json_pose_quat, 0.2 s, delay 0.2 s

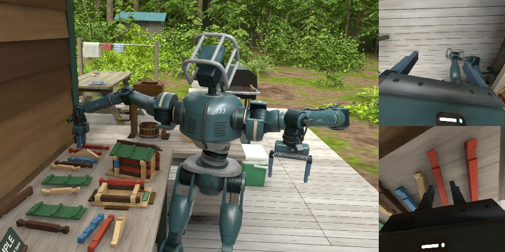R -71 -775 56, 0 -1 -100, -100 -7 1, 38. L 362 358 238, 0 0 -100, 0 -100 0, 110. Base. Camera 1470 300 722, -92 -26 -29, -28 96 4
{"right": {"position": [-0.071, -0.775, 0.056], "rotation": [0.005, 0.733, -0.680, 0.001], "gripper": 0.038}, "left": {"position": [0.362, 0.358, 0.238], "rotation": [0.002, 1.000, 0.000, 0.001], "gripper": 0.110}, "base": [0.000, 0.000, 0.000]}

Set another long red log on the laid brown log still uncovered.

{"right": {"position": [-0.065, -0.771, 0.039]}, "left": {"position": [0.362, 0.357, 0.238]}}
